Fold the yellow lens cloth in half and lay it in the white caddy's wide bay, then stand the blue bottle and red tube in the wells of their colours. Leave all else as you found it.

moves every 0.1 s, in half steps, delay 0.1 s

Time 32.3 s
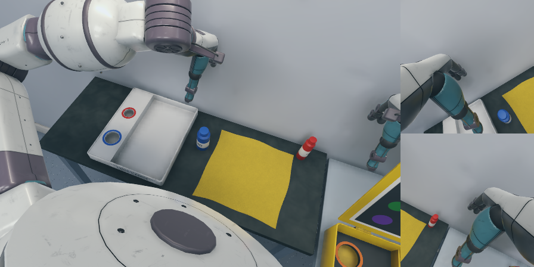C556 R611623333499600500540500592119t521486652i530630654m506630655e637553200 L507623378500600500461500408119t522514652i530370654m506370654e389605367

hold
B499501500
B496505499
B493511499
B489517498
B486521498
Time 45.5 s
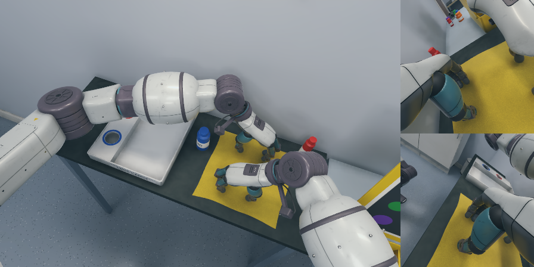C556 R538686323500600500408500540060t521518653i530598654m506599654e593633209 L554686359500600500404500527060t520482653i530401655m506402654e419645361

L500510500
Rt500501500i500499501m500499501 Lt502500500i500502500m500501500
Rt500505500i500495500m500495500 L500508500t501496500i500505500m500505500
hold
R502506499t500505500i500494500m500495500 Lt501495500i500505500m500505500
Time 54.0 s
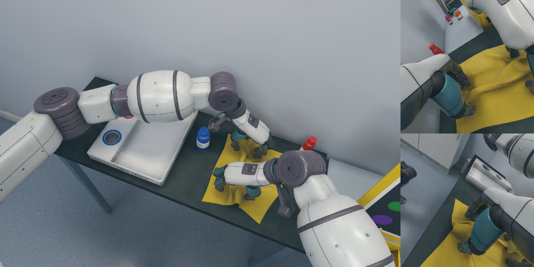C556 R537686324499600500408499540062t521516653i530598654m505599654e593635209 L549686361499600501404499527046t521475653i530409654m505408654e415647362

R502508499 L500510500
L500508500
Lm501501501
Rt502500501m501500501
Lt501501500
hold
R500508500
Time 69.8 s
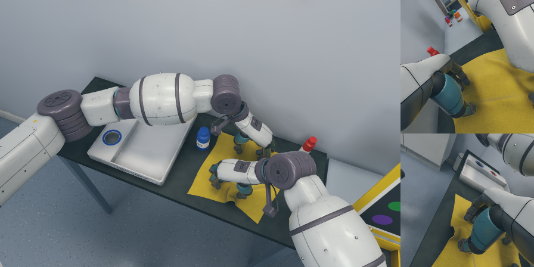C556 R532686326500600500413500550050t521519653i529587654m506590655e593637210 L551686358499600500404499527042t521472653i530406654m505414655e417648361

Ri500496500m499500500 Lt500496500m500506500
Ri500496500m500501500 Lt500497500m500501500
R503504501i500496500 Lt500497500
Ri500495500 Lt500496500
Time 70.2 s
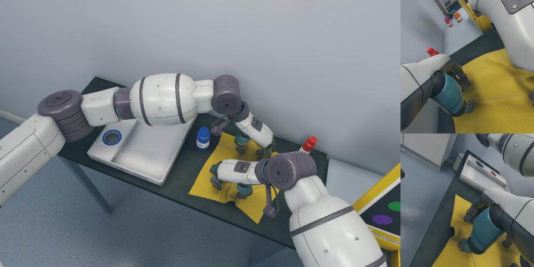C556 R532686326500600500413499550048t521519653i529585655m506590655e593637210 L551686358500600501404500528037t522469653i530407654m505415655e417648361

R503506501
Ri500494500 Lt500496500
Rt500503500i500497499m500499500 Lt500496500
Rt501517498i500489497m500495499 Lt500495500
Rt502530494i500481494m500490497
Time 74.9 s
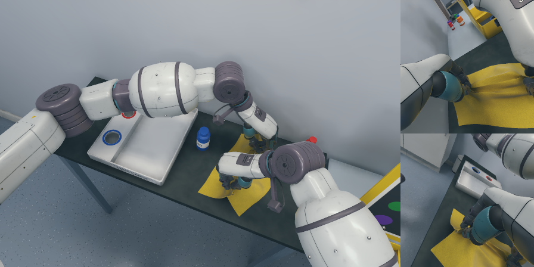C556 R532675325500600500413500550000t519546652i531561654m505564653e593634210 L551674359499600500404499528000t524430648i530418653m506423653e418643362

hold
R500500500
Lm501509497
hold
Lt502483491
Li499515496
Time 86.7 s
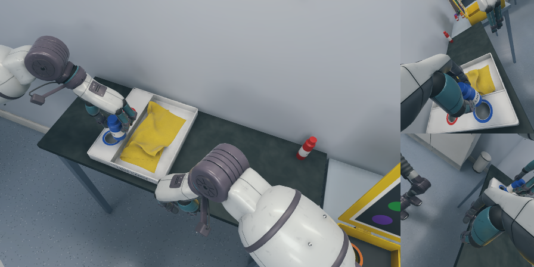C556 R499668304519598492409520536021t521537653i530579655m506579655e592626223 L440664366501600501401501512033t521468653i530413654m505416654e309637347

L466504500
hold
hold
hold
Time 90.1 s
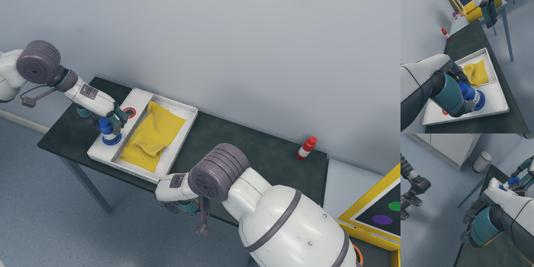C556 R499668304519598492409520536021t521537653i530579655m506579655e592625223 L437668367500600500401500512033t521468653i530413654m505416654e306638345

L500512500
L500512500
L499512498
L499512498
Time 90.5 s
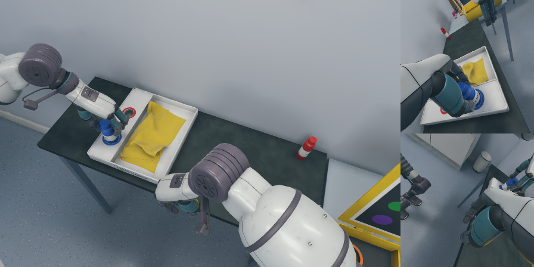C556 R499668304519598492409520536021t521537653i530579655m506579655e592625223 L437670366500600500401500512033t521468653i530413654m505416654e306639344

L500512500
L500510500
L500510500t502489498i500509498m501503500
L500510500t501497500i500503500m500501500
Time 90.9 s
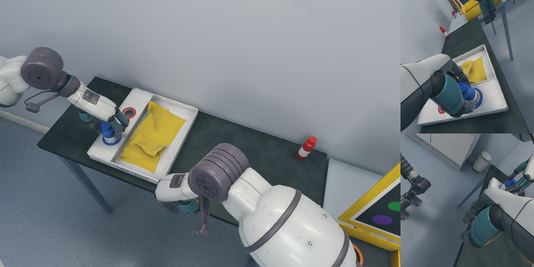C556 R499668304519598492409520536021t521537653i530579655m506579655e592625223 L437673366500600500401500512033t521468653i530413654m506416654e305640344

Lt500501500i500499500m500499500
hold
L500500500i500499500m500499500
Lt500500499i500499500m500499500
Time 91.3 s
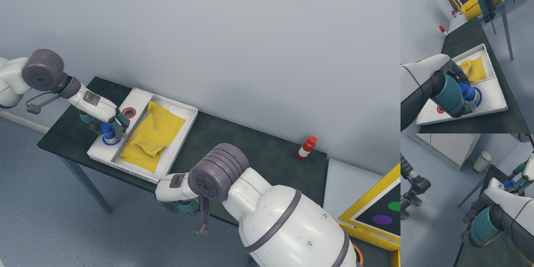C556 R499668304519598492409520536021t521537653i530579655m506579655e592625223 L437674366500600500401500512037t521470653i530411655m505415654e305640344

Lt500503500i500497500m500496500
Lt500509500i500492500m500491500
Lt500511500i500490500m500489500
Li500494500
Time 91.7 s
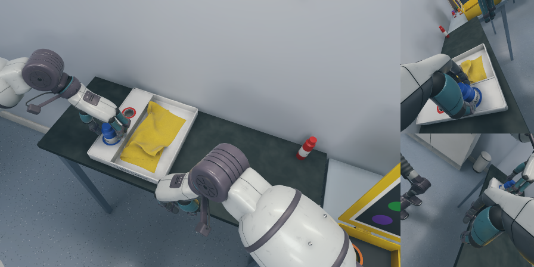C556 R499668304519598492409520536021t521537653i530579655m506579655e592625223 L437674366500600500401500512052t521477653i530404655m505407654e305640344

Lt500504500i500498500
L500498500i500501500
L500490500
L500478500
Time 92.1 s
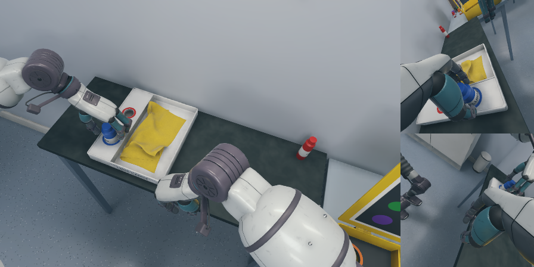C556 R499668304519598492409520536021t521537653i530579655m506579655e592625223 L437673366500600500401500512059t521481653i530402655m505403654e305640344

L503464501
L509448500e514484513
L524440498503502501500t501496500i500504500m500503500e529482525
L546440498t501495500i500505500m500504500e549488537
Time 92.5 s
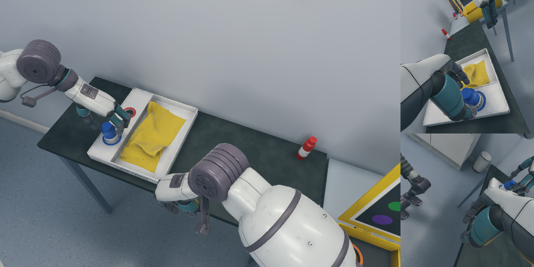C556 R499668304519598492409520536021t521537653i530579655m506579655e592625223 L439663366500600501401500512057t521481653i530403655m505403654e308637347

L571454496504504500500i500505500m500504500e569496547
L592470494504504498500t500500501i500501500m500499500e588500553
L604484491506506499500t500495500i500503500m500501500e599504553
L612488492506506499500t499500500i500501500e604504551
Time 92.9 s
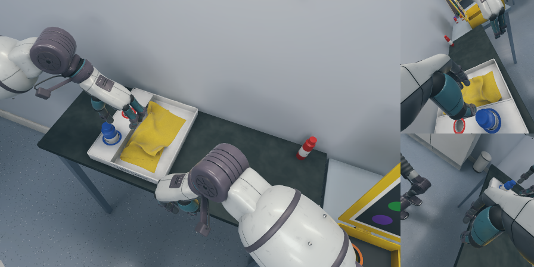C556 R499668304519598492409520536021t521537653i530579655m506579655e592625223 L456657366500600503401500515051t522477653i530408655m505405654e325637357

L613488491507506496500t500498500i500502500m500500501e608502544
L612490489507504496500t500493499i500505499m500503500e607502538
L611492490507504496500t500499500i500500499m500501500e606498532
L612490492507506496500i500499500m500502500
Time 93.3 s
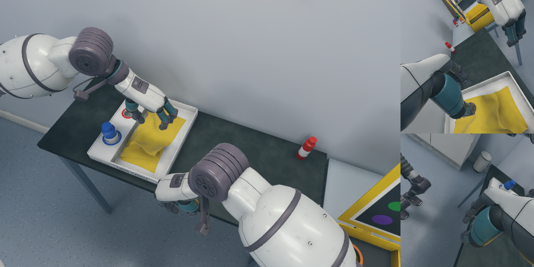C556 R499668304519598492409520536021t521537653i530579655m506579655e592625223 L479654364502600508402500519042t522472653i530412654m505408654e347637365

L612490492507506496500
L612492492508506498500
L612492492508504498500t500501500e605488514
L612492492507504496500e604484508
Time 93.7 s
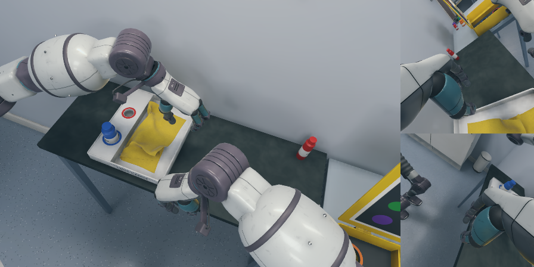C556 R499668304519598492409520536021t521537653i530579655m506579655e592625223 L502652363503599512403500523046t521475653i530409655m505408655e370635370

L612494492507506496500e601488502
L612496492509506495500e603490497
L612504492509506495500e603492492
L613504494507504496500
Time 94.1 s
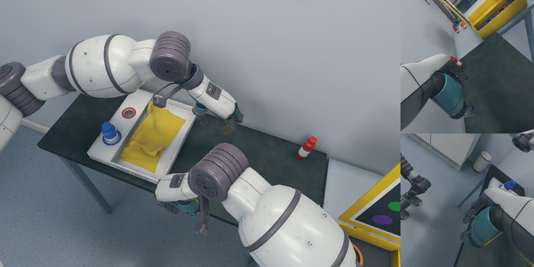C556 R499668304519598492409520536021t521537653i530579655m506579655e592625223 L525652362505599516404500527046t521475653i530409655m505408655e392633369

L612504492507504496500
L612506492507506496500
L612508492509506495500e600486475
L613508494509506495500
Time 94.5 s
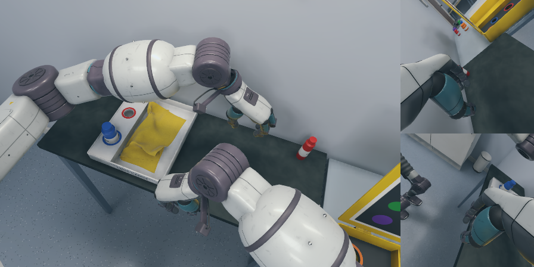C556 R499668304519598492409520536021t521537653i530579655m506579655e592625223 L548652360507598520405500531046t521475653i530409655m505408655e413631365

L613506494509504495500
L612506492507504496500
L612506492508506498500
L612508492508506498500e597466448
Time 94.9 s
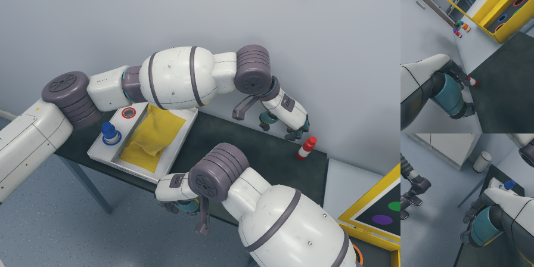C556 R499668304519598492409520536021t521537653i530579655m506579655e592625223 L571653359508597524406499534046t521475653i530409655m505408655e435628356

L605508493509504495500e587444451
L593504495509504495500e574438451
L573502497e558448455
L550502500504502495500e542460468
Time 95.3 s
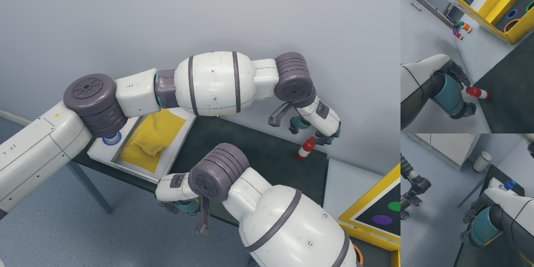C556 R499668304519598492409520536021t521537653i530579655m506579655e592625223 L590654358510596528407499537046t521475653i530409655m505408655e452617345

L529502503e520474482
L511502503
hold
hold
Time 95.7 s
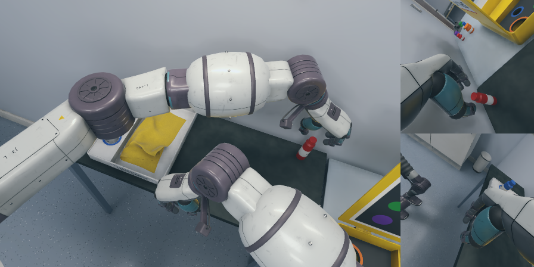C556 R499668304519598492409520536021t521537653i530579655m506579655e592625223 L594655358511595529407500537046t521475653i530409655m505408655e455613343

hold
L502506504
L503514505
L505528504
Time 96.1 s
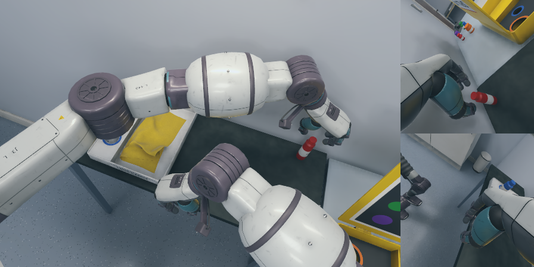C556 R499668304519598492409520536021t521537653i530579655m506579655e592625223 L594656358511595529407500537046t521475653i530409655m505408655e455614343

L504542503t500499500i500502500m500502500
L503556501t500495500i500505500m500505500
L501560502m500505500e499528503
L500550500i500505500m500505500
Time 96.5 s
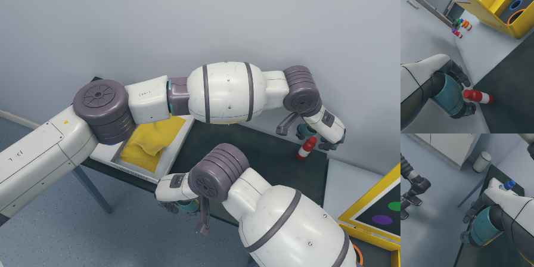C556 R499668304519598492409520536021t521537653i530579655m506579655e592625223 L595666359511595529407500537039t521472653i530413655m505412655e455620343

L500538500t500496500i500505500m500505500
L500520500t500496500i500505500m500505500
Lt500496500i500505500m500505500
Lt500496500i500505500m500505500
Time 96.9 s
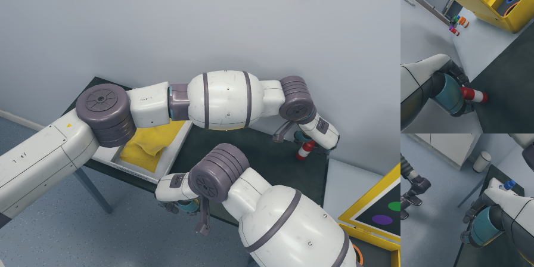C556 R499668304519598492409520536021t521537653i530579655m506579655e592625223 L595671359511595529407500537029t521467653i530419655m506418655e455623343

Lt500496500i500505500m500505500
Lt500501500i500500499m500505500
Li500499500m500505500
Lm500505500
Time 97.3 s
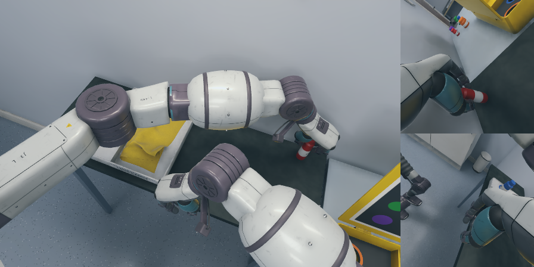C556 R499668304519598492409520536021t521537653i530579655m506579655e592625223 L595671359511595529407500537025t521468653i530419654m506424655e455623343

Lm500506500
Lm500506500
Lt500494499i500503499m500501499
Lt501489498i500506498m500500498
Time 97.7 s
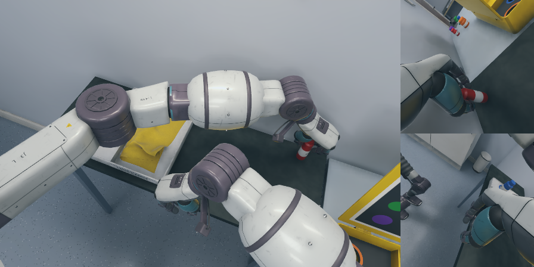C556 R499668304519598492409520536021t521537653i530579655m506579655e592625223 L595671359511595529407500537023t521468653i530419655m505430655e455623343

Lt501489498i500507498m500501498
hold
L500490500i500508499
L497478499t501491498i499509498
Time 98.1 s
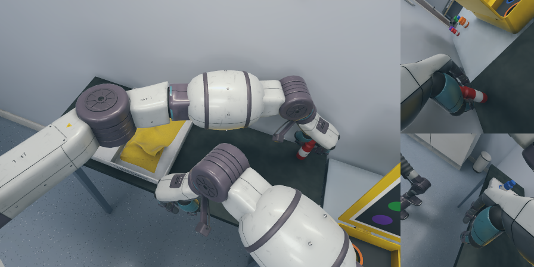C556 R499668304519598492409520536021t521537653i530579655m506579655e592625223 L595671359511595529407500537020t521465653i530420655m505430653e455622343

L494460501t501489498i499510498m501502500
L486452503t502488497i499510497
L468450508t502487497i500511497e468468524
L446458513m500503499e447472540
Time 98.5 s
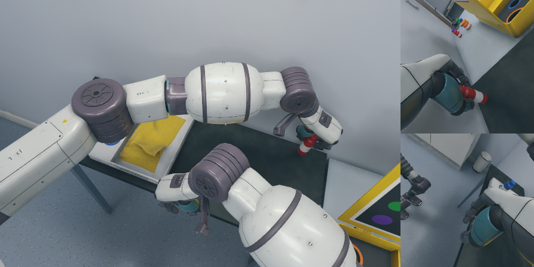C556 R499668304519598492409520536021t521537653i530579655m506579655e592625223 L592662359512595529407500537019t521464653i530420655m506430654e452618346

L420470520t502487497e418482555
L399486523t502485496i499512496e398494564
L387498527t503483496i499514496m500504498e391498563
L383502527e385502557
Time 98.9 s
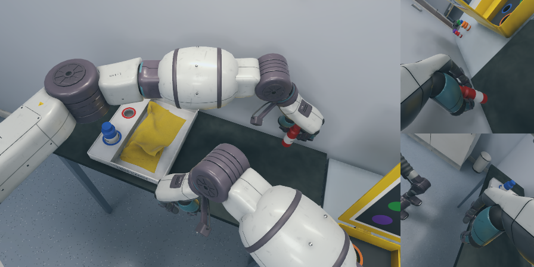C556 R499668304518598492409520536021t521537653i530579655m506579655e592625223 L573658364512595530407500537018t521464653i530420655m506431654e432615358

L383500527e386502550
L383500527e387504543
L383502527e387504536
L384500529e388504528
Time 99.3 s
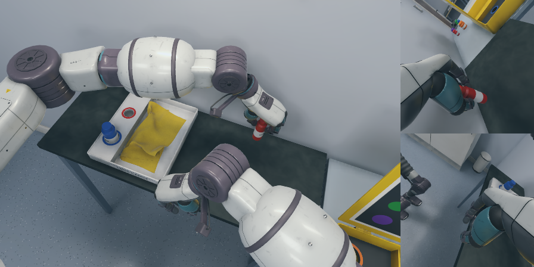C556 R499668304518598492409520536021t521537653i530579655m506579655e592625223 L550658369512595530407500537018t521464653i530420655m506431653e408615367

L381502528e385504523
L381502528e384506517
L383502527e390508511
L383502527e389508505
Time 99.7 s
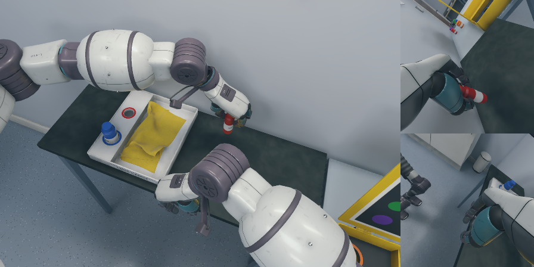C556 R499668304518598492409520536021t521537653i530579655m506579655e592625223 L526657374512595530407500537018t521464653i530420655m506431653e385617370

L383504527e389510501
L384504529e391508495
L383504527e392510490
L383502527e391508484
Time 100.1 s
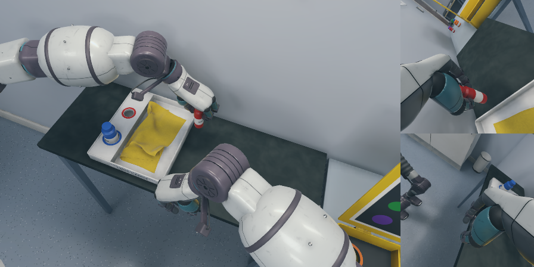C556 R499668304518598492409520536021t521537653i530579655m506579655e592625223 L502658379512595529407500537018t521464653i530420655m506431653e362619370

L381504528e388508478
L381506528e393508474
L383506527e400510470
L384504529e401508465
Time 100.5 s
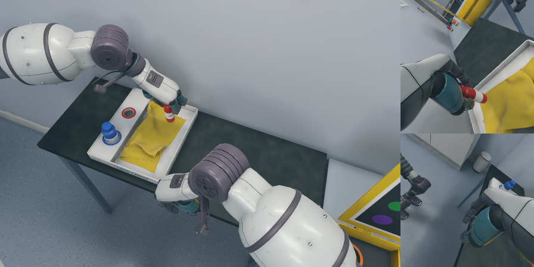C556 R499668304518598492409520536021t521537653i530579655m506579655e592625223 L478659384512595529407500537018t521464653i530420655m506431653e339620364

L384504529e401506460
L384504526e404506456
L395506525e416506459
L411504521e435504464
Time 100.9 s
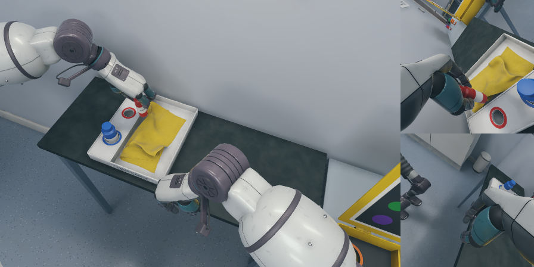C556 R499668304519598492409520536021t521537653i530579655m506579655e592625223 L455659389512595529407500537018t521464653i530420655m506431653e320622356

L436504516e454502473
L458500511
L479502507
L492502502t504483495i499515495
